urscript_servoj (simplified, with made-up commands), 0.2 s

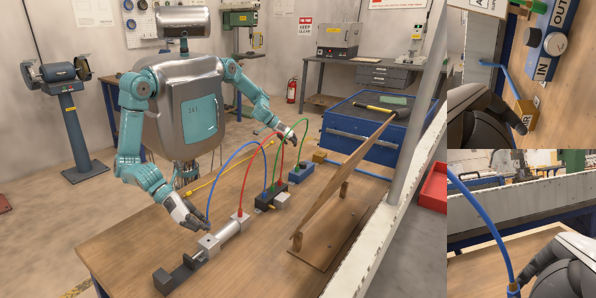R joints 4 18 19 110 38 -57 42, 511 -343 111, 46 60 -66, 79 -61 0, 4, tips 15 33 124, 16 59 126, 7 45 63. L joints 12 54 -39 134 -7 -96 39, 379 355 84, 3 58 -81, -100 -1 -4, 18, tips 15 -24 124, 15 -71 125, 6 -43 74. Torso joints 349. Base. Camera 977 -753 653, -62 65 -44, 73 68 -2
right: servoj([0.0646, 0.3132, 0.3246, 1.9216, 0.6610, -1.0033, 0.7297])
right: rq_move(244)
right: set_thumb([0.015, 0.033, 0.124])
right: set_index([0.016, 0.059, 0.126])
right: set_middle([0.007, 0.045, 0.063])
left: servoj([0.2009, 0.9457, -0.6787, 2.3352, -0.1260, -1.6729, 0.6877])
left: rq_move(207)
left: set_thumb([0.015, -0.024, 0.124])
left: set_index([0.015, -0.071, 0.125])
left: set_middle([0.006, -0.043, 0.074])
set_torso([0.349])
set_base([0.000, 0.000, 0.0000])

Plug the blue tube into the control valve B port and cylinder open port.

right: servoj([0.0644, 0.3137, 0.3249, 1.9218, 0.6618, -1.0039, 0.7300])
right: rq_move(255)
right: set_thumb([0.017, 0.043, 0.121])
right: set_index([0.017, 0.050, 0.123])
left: servoj([0.2008, 0.9459, -0.6784, 2.3353, -0.1252, -1.6727, 0.6877])
left: rq_move(208)
